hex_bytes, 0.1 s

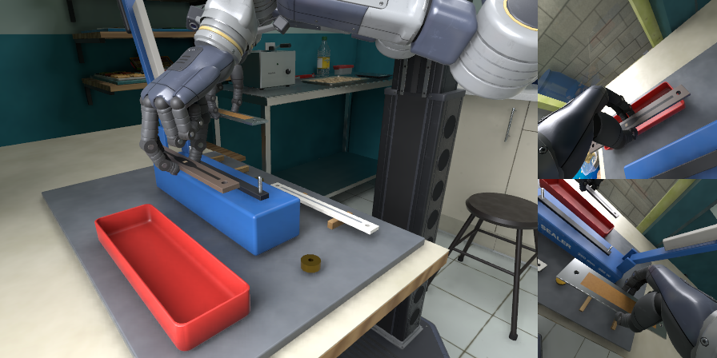R -98 141 744, -1 100 1, -74 0 -67, 37, tips 15 20 125, 23 72 125, 6 73 125, -10 43 56, -22 42 51. L -113 141 419, 1 100 0, 77 0 64, 17, tips 15 -30 124, 24 -62 126, 6 -62 126, -10 -43 56, -22 -41 51. Base. Camera 286, -1 38 93, 100 1 0

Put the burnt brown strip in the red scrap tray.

800800800800800800C5680080080080080080080080080080080080080080080079B7538BC7F780C7F3F9B800800800800800800800800800800800800800800800800800800
